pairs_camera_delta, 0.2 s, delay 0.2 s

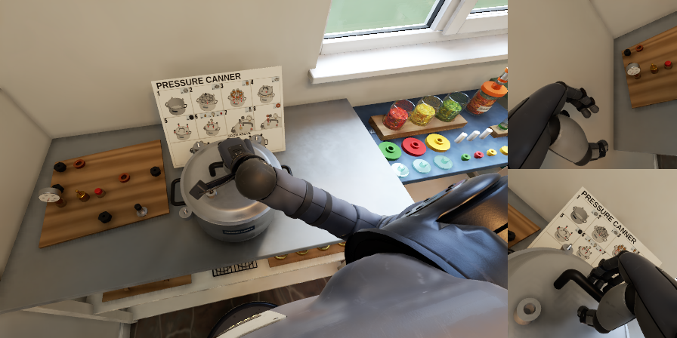R -64 -9 638, -9 32 94, -33 -90 28, 34, tips 16 22 124, 21 71 125, 4 72 125, -13 72 121, -28 74 109. L -578 157 396, 0 57 82, 62 64 -45, 43, tips 15 -18 124, 24 -76 125, 6 -76 125, -10 -41 66, -22 -39 60. Base. Head -30 55. Camera 726, 0 -57 -82

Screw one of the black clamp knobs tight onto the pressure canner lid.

R: position x=+2 y=-18 z=-23 rotation rx=-0.2 ry=-0.5 rz=-0.8 grip=+1 thumb thumb_x=+0 thumb_y=+0 thumb_z=+0 index index_x=+0 index_y=+1 index_z=+0 middle middle_x=+0 middle_y=+0 middle_z=+0 ring ring_x=+0 ring_y=+0 ring_z=+0 little little_x=+0 little_y=+0 little_z=+0 | L: position x=+0 y=+0 z=+0 rotation rx=-0.1 ry=+0.0 rz=+0.1 grip=+1 thumb thumb_x=+0 thumb_y=+0 thumb_z=+0 index index_x=+0 index_y=-1 index_z=+0 middle middle_x=+0 middle_y=+0 middle_z=+0 ring ring_x=+0 ring_y=+0 ring_z=+0 little little_x=+0 little_y=+0 little_z=+0 | base forward=+0 left=+0 turn_left=+0.0 | head pan=+0.2 tilt=+0.0
